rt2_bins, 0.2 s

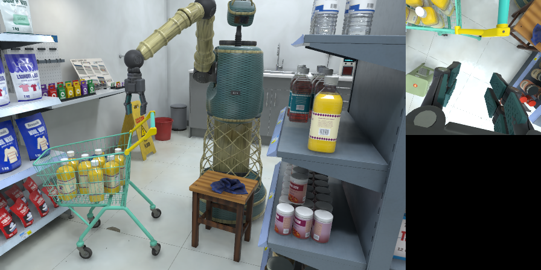R 755 -462 902, 3 1 -100, 2 100 1, 55. Base. Camera 2031 -23 1195, -95 -9 -29, -10 99 2

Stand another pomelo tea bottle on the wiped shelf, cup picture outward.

0 108 100 109 129 131 117 129 128 128 128
